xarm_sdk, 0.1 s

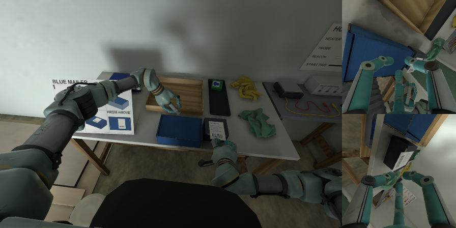R 452 -182 124, 85 -16 -50, 49 -8 87, 21, tips 0 -19 146, 16 9 147, -16 9 147. L 623 35 143, 5 -56 -82, 84 -43 34, 30, tips 0 23 147, 20 -11 146, -19 -11 146. Base. Head 6 48. Camera 105 8 690, 66 7 -75, 11 -99 0
right.set_servo_cartesian([452.3, -181.6, 124.1, 120.1, 0.4, 79.9])
right.set_gripper_position(124)
right.move_thumb(0.0, -18.7, 146.4)
right.move_index(15.7, 8.8, 146.8)
right.move_middle(-15.7, 9.5, 147.0)
left.set_servo_cartesian([622.9, 34.7, 143.5, 157.3, 26.7, 52.3])
left.set_gripper_position(177)
left.move_thumb(0.0, 23.4, 147.0)
left.move_index(19.5, -11.4, 146.3)
left.move_middle(-19.3, -11.2, 146.2)
base.move(0.0, 0.0, 0.0)
head.move(6.3, 48.0)

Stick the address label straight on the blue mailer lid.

right.set_servo_cartesian([463.1, -179.0, 108.5, 114.0, 0.2, 79.8])
right.set_gripper_position(123)
right.move_index(15.7, 8.6, 146.8)
left.set_gripper_position(109)
left.move_thumb(0.0, 17.7, 145.5)
left.move_index(14.5, -8.9, 145.3)
left.move_middle(-14.3, -8.7, 145.2)
head.move(6.1, 48.0)
